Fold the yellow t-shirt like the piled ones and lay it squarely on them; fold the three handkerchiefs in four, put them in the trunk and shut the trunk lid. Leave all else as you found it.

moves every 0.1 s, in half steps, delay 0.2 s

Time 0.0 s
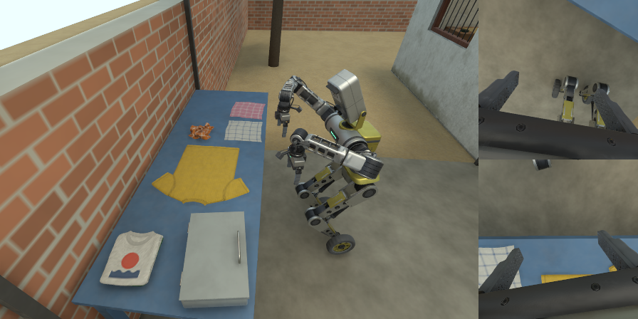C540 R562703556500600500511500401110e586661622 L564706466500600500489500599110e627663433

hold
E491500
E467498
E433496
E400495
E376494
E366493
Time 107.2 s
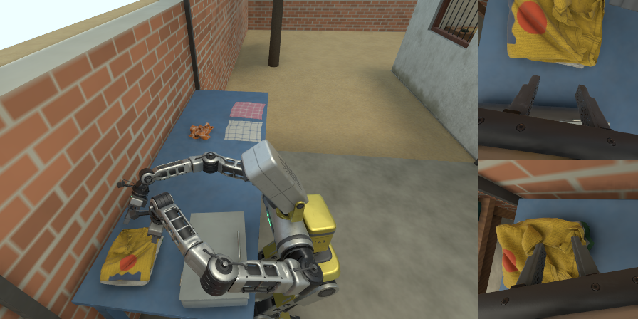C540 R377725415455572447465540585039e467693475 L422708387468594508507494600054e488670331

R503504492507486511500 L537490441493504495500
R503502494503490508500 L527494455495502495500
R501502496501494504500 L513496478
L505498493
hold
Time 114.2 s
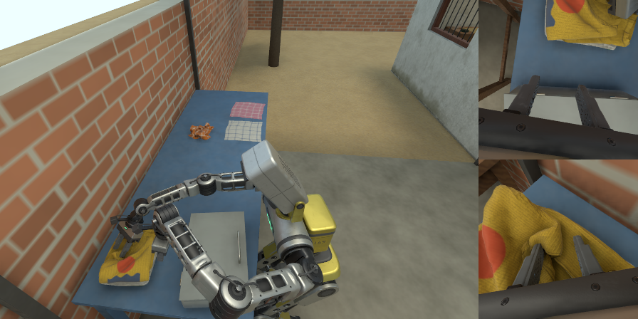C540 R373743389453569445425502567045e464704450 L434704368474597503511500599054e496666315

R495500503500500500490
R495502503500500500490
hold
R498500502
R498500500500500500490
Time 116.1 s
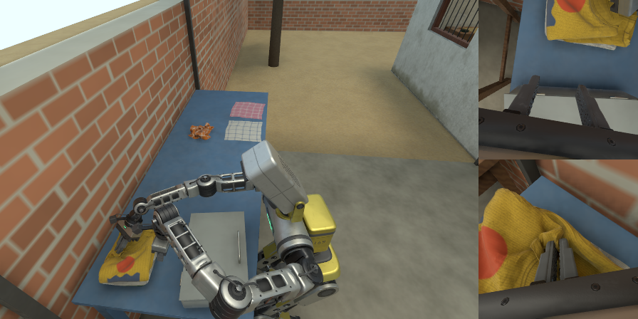C540 R371742390453569445425503567007e464704448 L433704368474597503511500599054e496666315

R501484510
R499484510500500500495
R499486506
R499488504
hold
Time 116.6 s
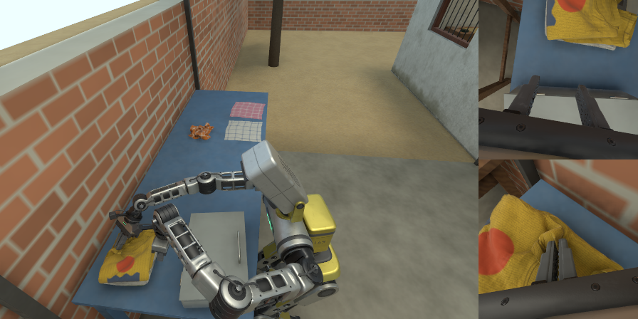C540 R371739392453569445425503567004e463702451 L433704368474597503511500599054e496666315

hold
hold
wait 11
R500500502
R499498506502500500500
R499496510
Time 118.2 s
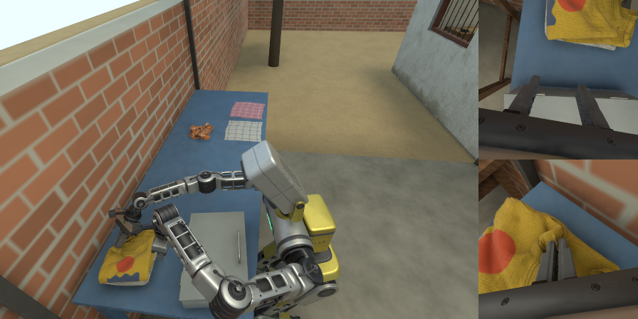C540 R371737392453569445425502567004e463701451 L433704368474597503511500599054e496666315

R498494514504498503500
R497494520504496503500
R496494526506496503500
R496494528506496503500
R496494528508494503500
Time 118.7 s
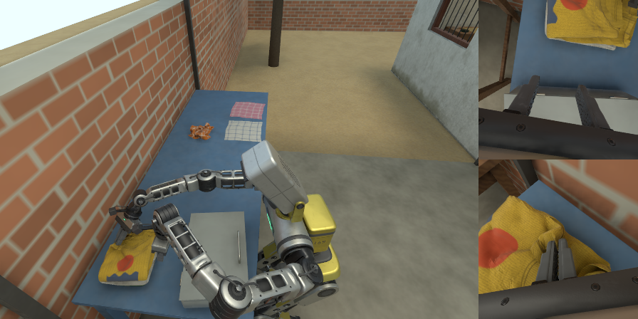C540 R371736396453570446424500565004e463701453 L433704368474597503511500599054e496666315

R496496528508494503500
R496500528507496505500
R496504528507496505500
R496506528508496503500
R496506528506498503500
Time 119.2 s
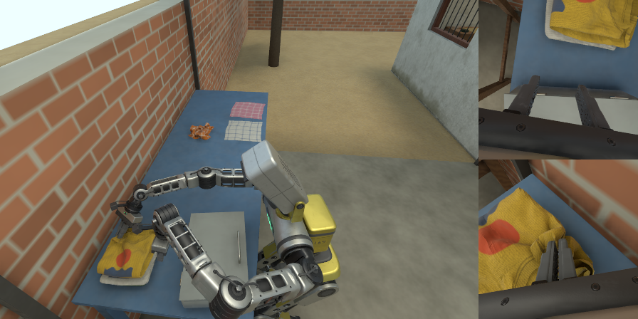C540 R370735404453571448422492561004e463700456 L433704368474597503511500599054e496666315

R498508526506498503500
R499510522506498503500
R498508516506498503500
R498504512
R499502506502498500500
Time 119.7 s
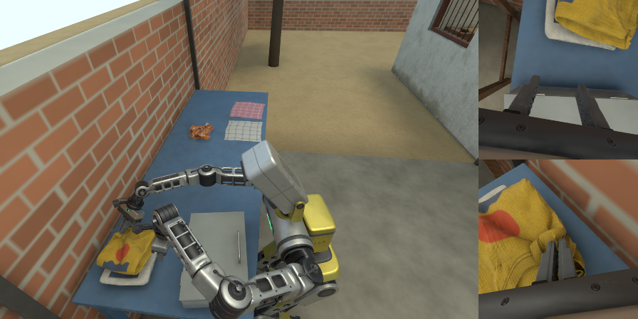C540 R369737410452573451420487559004e464700461 L433704368474597503511500599054e496666315

hold
R500500500
hold
hold
hold
R500500500
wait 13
L490504499500502502492
L478506497501502504500
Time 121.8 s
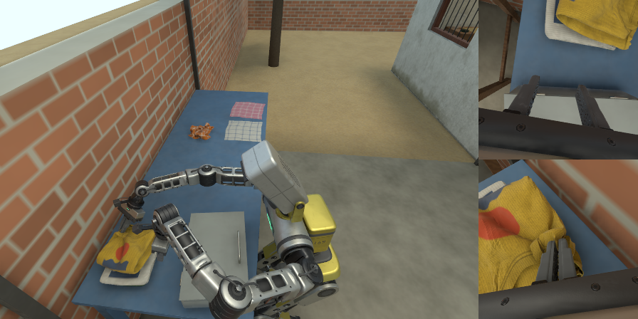C540 R369738411452573452420486558004e464700461 L433704368474597503511500599054e496666315

L464510495501504506500
L454514496501506508500
L448520497503506510500
L444522496502506512500
L442524496502506512500
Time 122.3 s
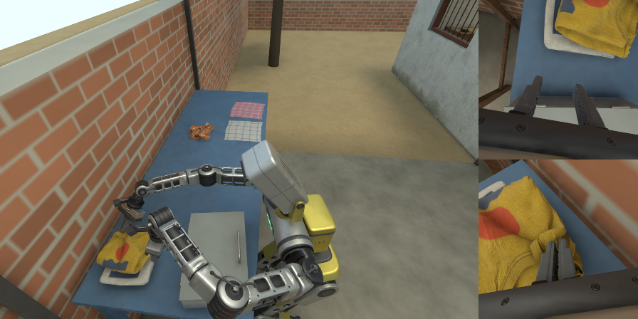C540 R369738411452573452420486558004e464700461 L426706367471595505514500599046e494669316

L442526498502506512500e489518509
L443528500502506514500
L447530503502508514500
L447532503504508515500
L447532505504508513500
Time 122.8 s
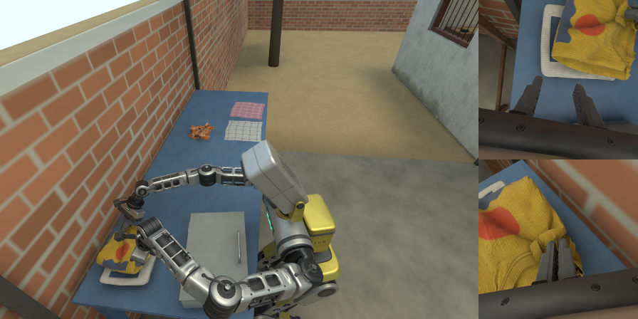C540 R369738411452573452420486558004e464700461 L411713367460591509520500598046e490675319

L449534505502508512500
L451536507502506514500
L452538507504506515500
L454540510504508513500
L458542512504510513500
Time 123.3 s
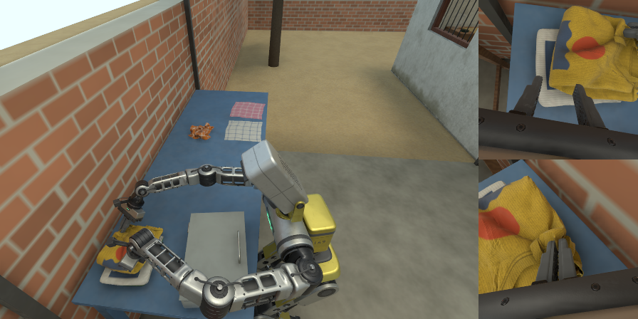C540 R369738411452573452420486558004e464700461 L397722368450586514527500596046e485683322

L464544515504510513500e490528515
L466546515504508513500
L466546515503506510500
L470546514501504506500
L477542509
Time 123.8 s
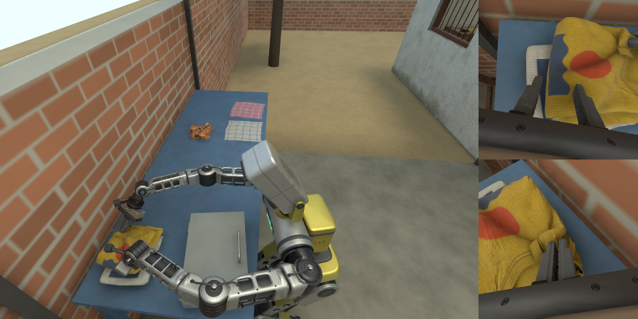C540 R369738411452573452420486558004e464700461 L386734371442579522535500594046e482692326

L483532506
L487524504
L492512503
hold
hold
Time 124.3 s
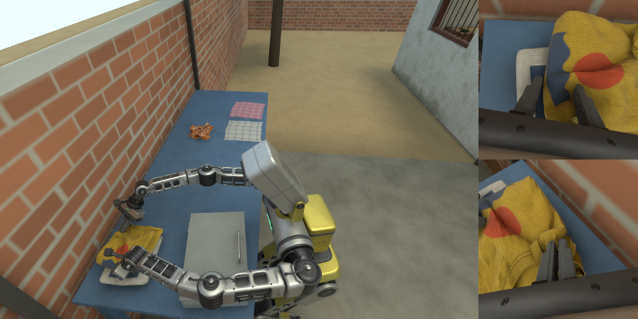C540 R369738411452573452420486558004e464700461 L380743374440577523537500593046e480700334

hold
L500502500
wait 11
L500500500500500500492
hold
L500500500500500500492
hold
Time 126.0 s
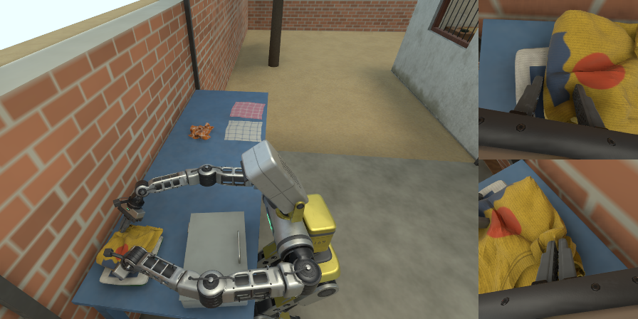C540 R369738411452573452420486558004e464700461 L380744374440577523537500593038e480700335

L498502500500500500492
hold
L500502500500500500492
hold
L500500500500500500494
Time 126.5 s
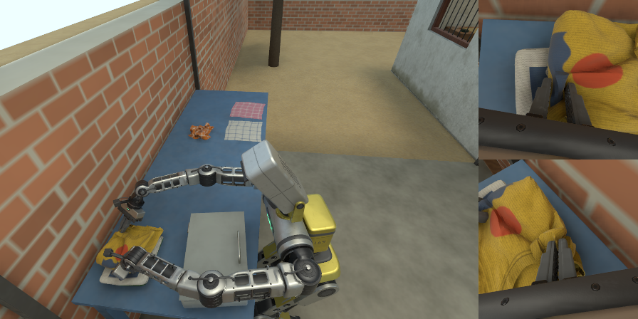C540 R369738411452573452420486558004e464700461 L380744374440577523537500593022e480700335

hold
L500500500500500500497
hold
hold
hold
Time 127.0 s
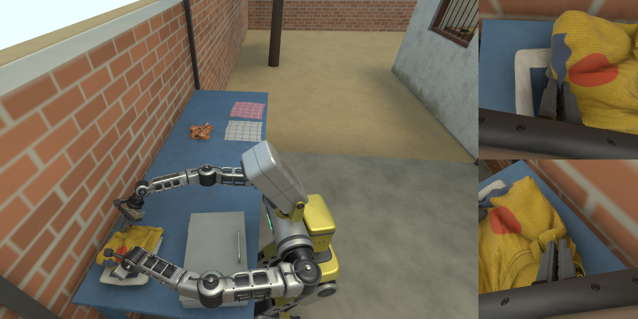C540 R369738411452573452420486558004e464700461 L380744374440577524537500593007e480700335

L500502500500500500497
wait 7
L500500500500498500500
L500498498500496498500
L503494496498494498500
L506494497498494498500
L506494497498492498500
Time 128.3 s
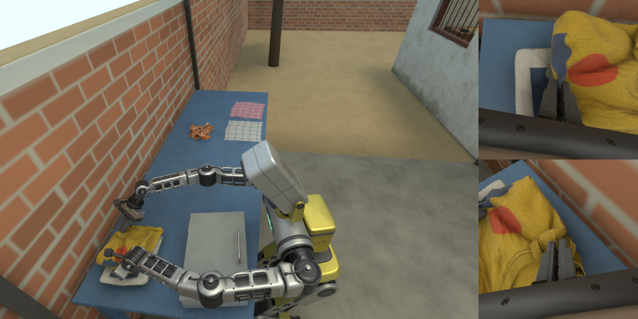C540 R369738411452573452420486558004e464700461 L380744374440577523535500594006e480700335

L507494495499490496500
L506496497499490496500
L507498495498490498500
L509500495498490498500
L509500495501490496500
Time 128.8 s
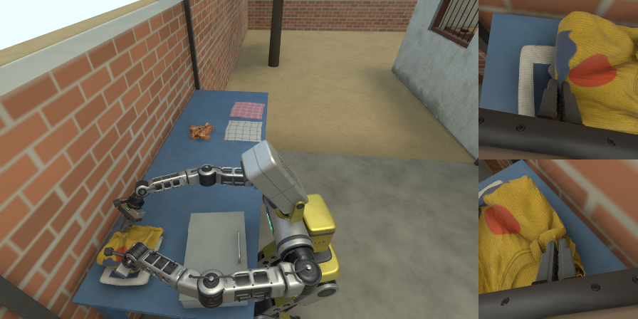C540 R369738411452573452420486558004e464700461 L382742373441579517528500596006e480697334

L507500495501490496500
L507500495498490498500
L509500495498490498500
L509500495499490496500
L507500495499490496500
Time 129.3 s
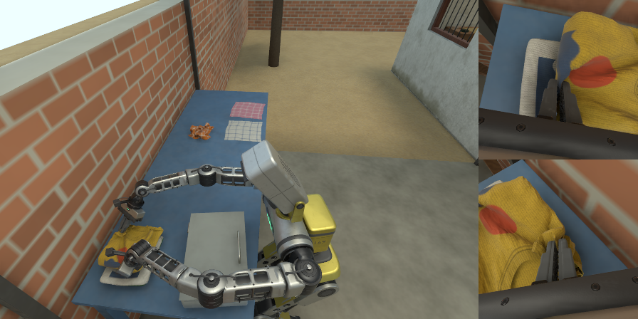C540 R369738411452573452420486558004e464700461 L384742372441580511519500598006e480696333

L506500497500490498500
L506500497500492498500
L505500497
hold
hold
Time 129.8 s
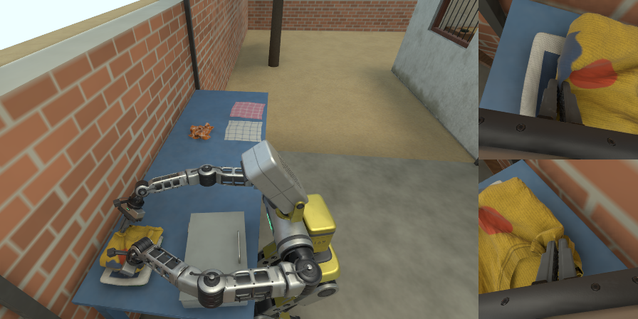C540 R369738411452573452420486558004e464700461 L386742371443582506511500599006e480694333

hold
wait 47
R500500500500500500540
hold
hold
hold
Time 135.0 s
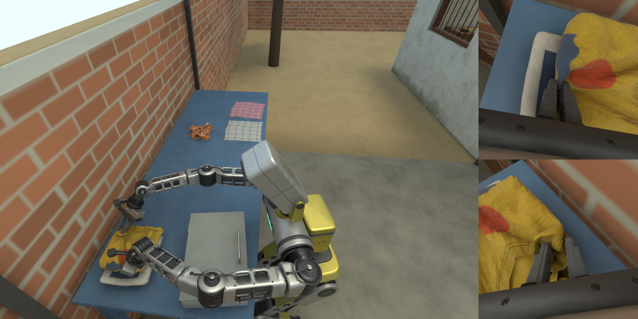C540 R369738411452573452420486558037e464700461 L386742371443582506510500599006e481694333

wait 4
R500500500 L500500500500498500500
hold
hold
R502496502 L502500498
R505492505 L502500498500498500500
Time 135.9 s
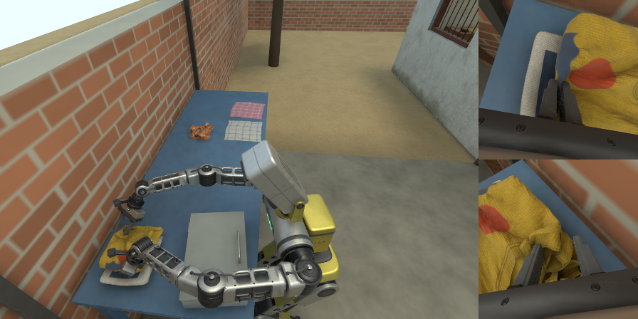C540 R369738411452573452420486558044e464700461 L386742371443582506510500600006e481694333

R507486507 L503500496500496498500
R509482509 L505500497498496498500
R513480510 L507500495498496498500
R514478512 L507502493500494498500
R515476510e506478529 L507502493500494498500e503490496
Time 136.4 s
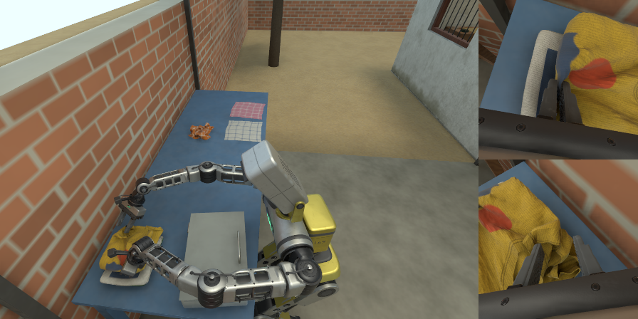C540 R371734413452573452420486558044e464699465 L387742370444582504508500600006e481694333

R513476510 L507500495500494498500
R512476512 L507498495500494498500
R513478510 L507500493500494498500
R513478510 L507500495
R513480510 L507500495500496498500
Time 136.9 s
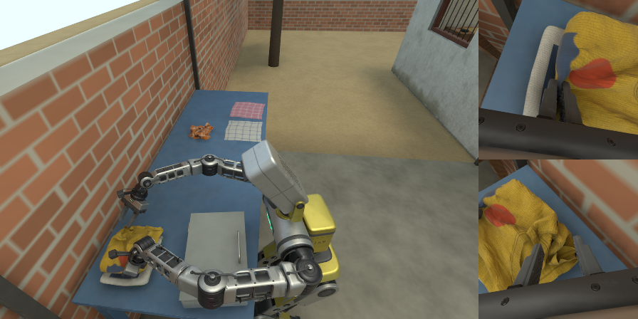C540 R374728416452573452420486558044e466694472 L389742369445583501502500600006e481692332

R509486507
R505490505 L502502498
R502494502 L502502498498498500500
hold
hold
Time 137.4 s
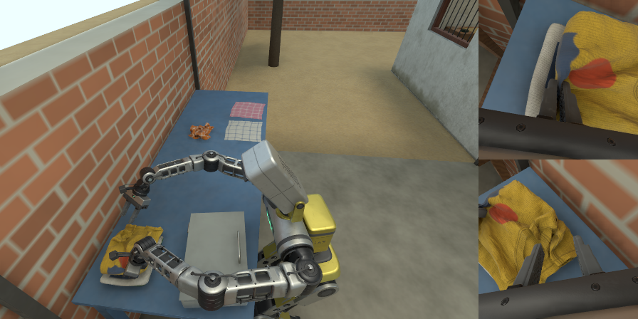C540 R377724418452573452420486558044e467692477 L390742368445584500500500600006e481691331

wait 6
L502500498
L503500494
L505500491500498498500
L508502489
L508502487500498498500
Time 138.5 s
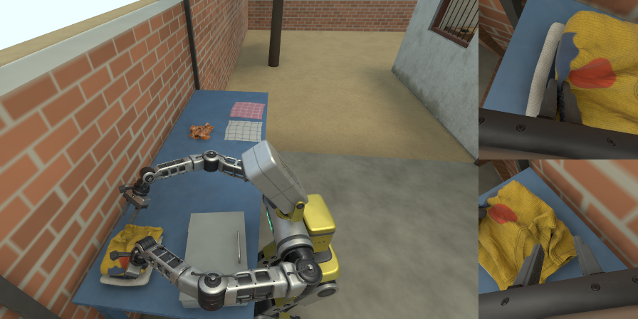C540 R377724418452573452420486558044e467692477 L390742367446584499499500600006e481691330

L508502487500498498500
L505502491
L505500493
hold
L500500498
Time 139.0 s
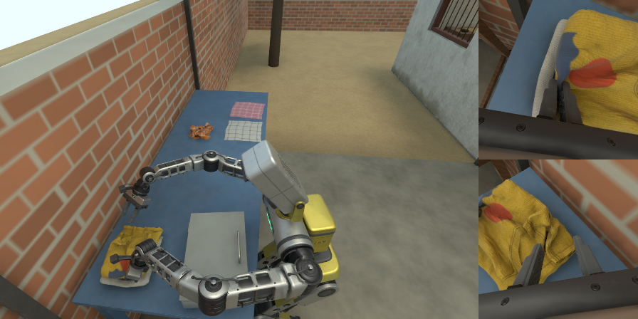C540 R377724418452573452420486558044e467692477 L392743365447585499498500600006e482691327

hold
hold
L500500500500498500500
hold
hold
hold
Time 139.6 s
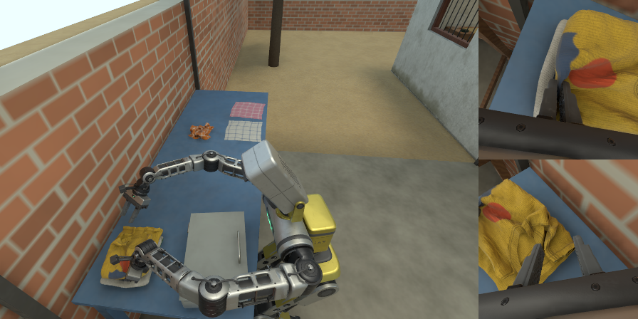C540 R377724418452573452420486558044e467692477 L392743364447585499498500600006e482691326

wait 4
L501498494500500498540
L502492488500500498540
L505478491500500498533
L510466497498500498500
L514456500499500496500
L518454501
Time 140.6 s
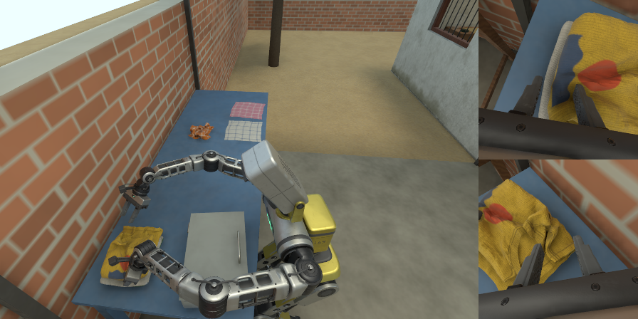C540 R377724418452573452420486558044e467692477 L393741362448585499498500600046e483690325

L520458503498506498500e510472489
L520466503498514498500e510476485
L518470504496518497500
L517470506496518499500
L517472510496520499500
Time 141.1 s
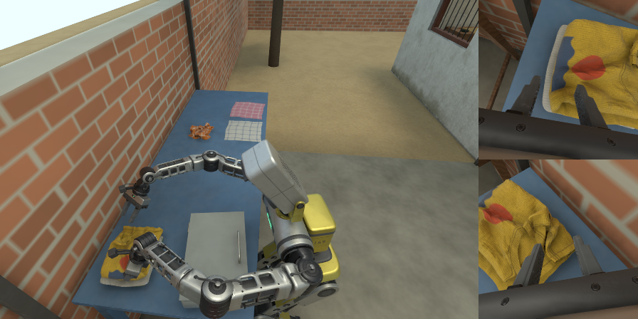C540 R377724418452573452420486558044e467692477 L398729363450587500502501600050e485683323

L517474510496520499500
L518476513496520499500
L518476515496518499500
L518480517496518497500
L518482517494520497500
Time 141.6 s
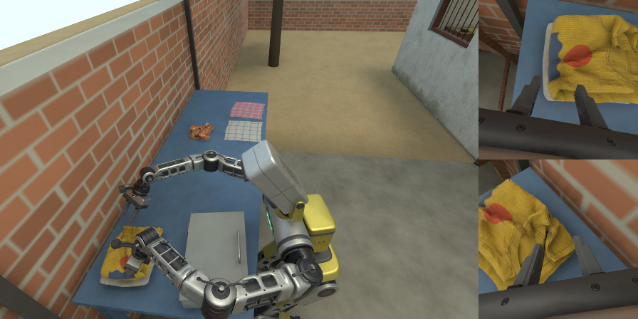C540 R377724418452573452420486558044e467692477 L402722365451587506521505598050e487680320

L518484517494520499500
L518486519496518499500
L518492519496518499500
L516496518496516499500
L512498514498512500500
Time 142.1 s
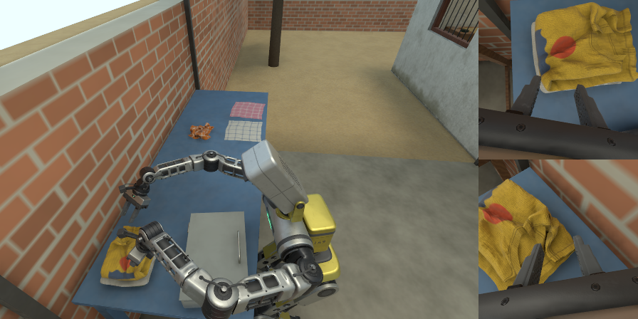C540 R377724418452573452420486558044e467692477 L407717370453588511538509592050e488678319

L509498511500508500500
L505500507500504500500
hold
hold
hold
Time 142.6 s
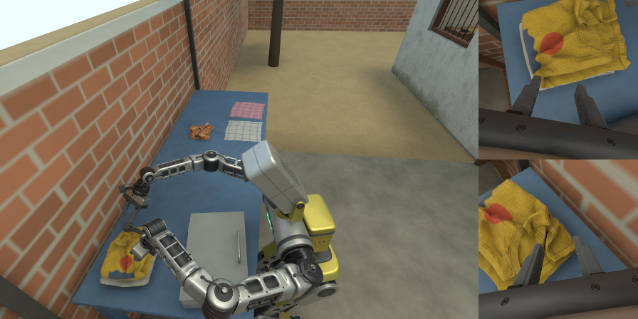C540 R377724418452573452420486558044e467692477 L410716373455588514547511588050e488678318

R499502496500502500500 L499502508500498498492e499494510
R495504491498504500500 L498502516500494498500e495492520
R491504489496504497500 L496502526502488498496e492494527
R490506486495504495500 L495506534503484496500e491496535
R491508481495506495500 L492512539503484496500
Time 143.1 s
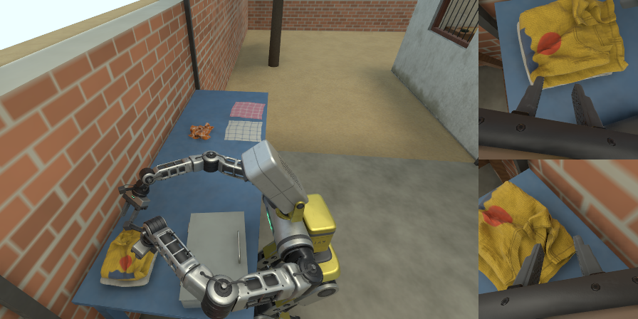C540 R376724417452573452421487559044e467692476 L410717376455589512544510589038e488677321

R489512480495508495500 L492514543505482497500
R489512480495508495500 L494518542505480497500
R489514480493508495500 L494520542505480497500
R489514480492508497500 L492522539505480497500
R491514481494506497500 L493524537503480496500
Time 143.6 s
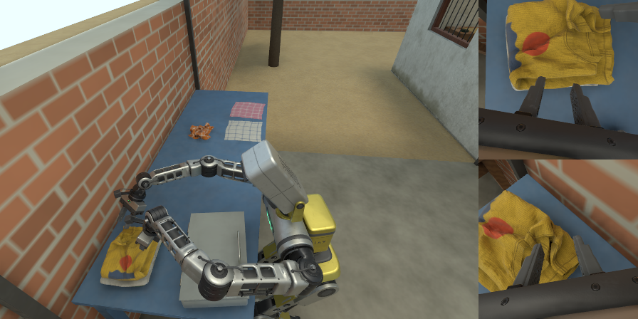C540 R373727412452573451424494565044e465693469 L408720387457590508528505596038e485677332

R491514481495506495500 L493526537503482496500
R491516481493508495500 L493526537505482497500
R493516481494506497500 L491528535505484497500
R493516481496504497500 L491530535502486498500
R493518481 L491534535
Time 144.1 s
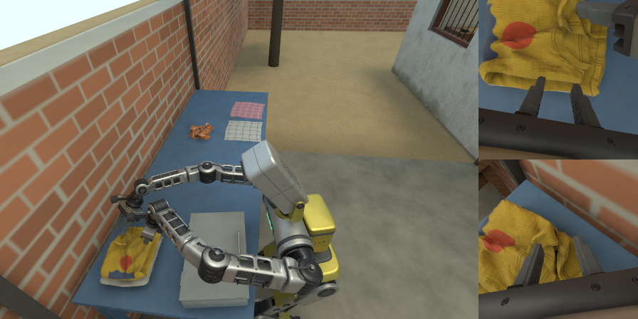C540 R371731406452571449428501570044e464696462 L406727397459591504511501599038e482681345

R495522481 L489536535
R494522483 L490540529
R494522485 L491544523
R495522489 L490544513
R497520494 L493542507
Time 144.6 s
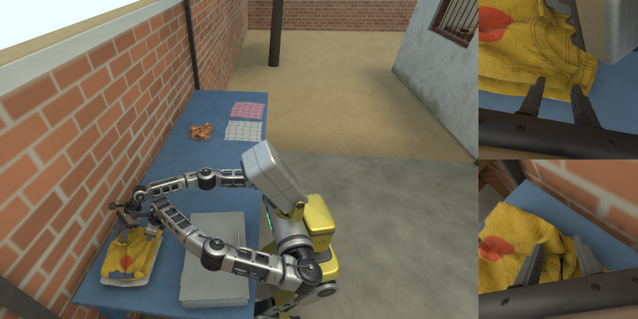C540 R369736402452571449429502571044e463699454 L404737406459591502506500600038e481688357

R497516495 L496534501
R499512496 L498524500
L498512500e502500500
R500502500
hold
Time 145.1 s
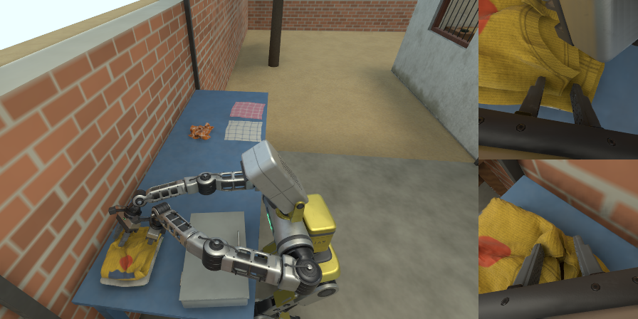C540 R368741400452571449429502570044e464702449 L402746407459591502506500600038e481694361

hold
hold
R495500503500500502490 L501502504500500500490
R493500507502502502490 L501502508500500500490
R491502509502502502490 L501502510500500500490
R491500509500502502490 L501500510500500500490
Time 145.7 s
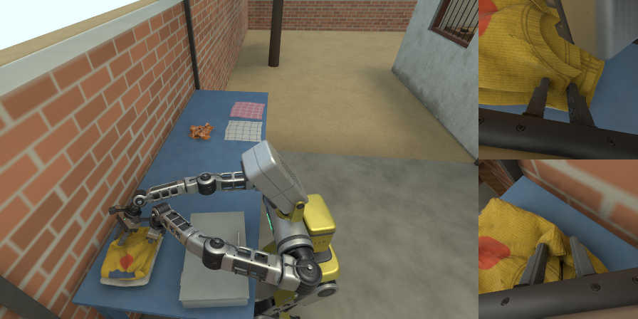C540 R368741400451571449429502571034e464702449 L402746407459591502506500600028e481694361

R493502509500502502490 L501500510500500500491
R493500509499502504490 L501500510500500500491
R495500505500500502492 L501502506500500500495
R497500504500500500493
R500500498502500500495
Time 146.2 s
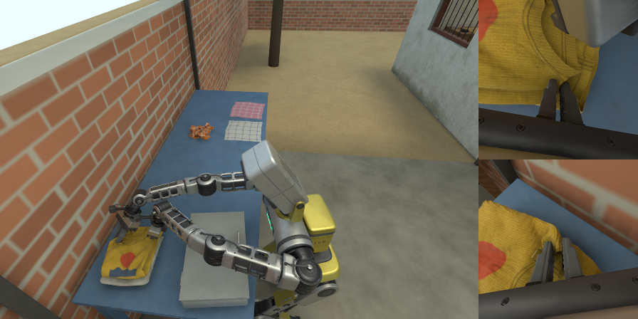C540 R366741403449570450430500572015e464702448 L402746410459591502506501600009e482694364

hold
hold
hold
R500500500498500500490
hold
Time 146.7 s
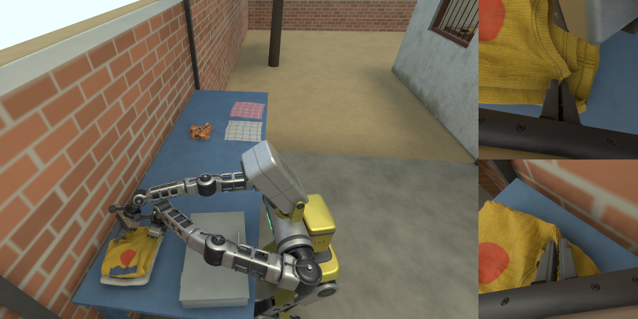C540 R366741403449570451430499572006e464702448 L402746410459591502506501600003e482694365

hold
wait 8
R500496500 L500496500
R500492502500502500500 L500490498
R500486502498502500500 L503482496498500500500
R502480502496502501500 L503478494
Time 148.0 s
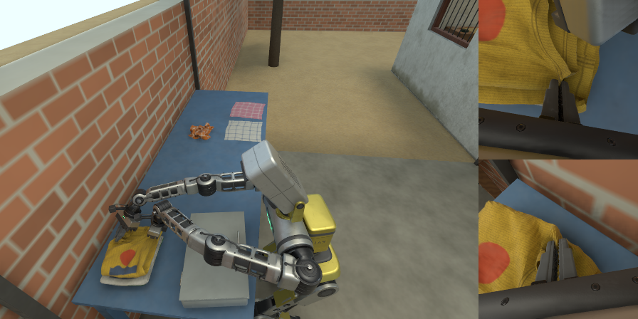C540 R366741403449570450430500572005e464702448 L402746410459591502506501600003e482694365

R504476503496504501500 L503474492496500501500
R503476505496504501500 L503470492
R502476500 L503472494496500501500
R502480502498502500500 L503476494496500501500
R502484502496504499500 L503482496
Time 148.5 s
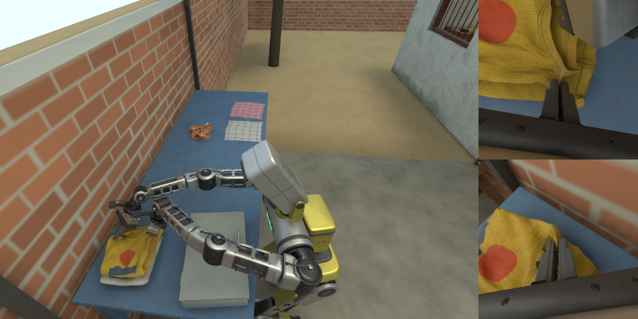C540 R366735403447568450432501574005e463700455 L403740408459591500506503600003e482691363

R502488502 L501486496
hold
hold
L500500500
hold
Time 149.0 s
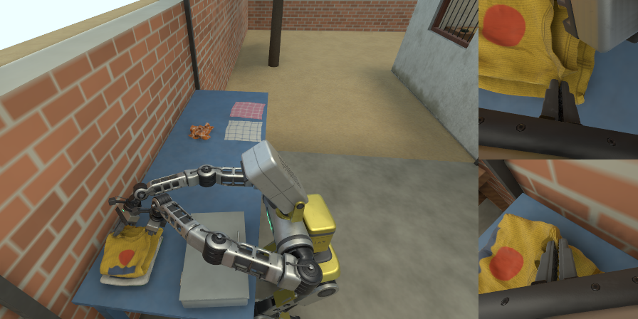C540 R367732404446567450434503575005e464698458 L404735407458591498507505600003e482688363

hold
R501496496498502500500 L501492496498500502500
R501490494496502499500 L501486492
R501484492492504499500 L502478488496498501500
R500482488488506496500 L502472486494498503500
R500478484486508496500 L502464484493500503500
R503476478486508496500 L501462478494500503500e506472489
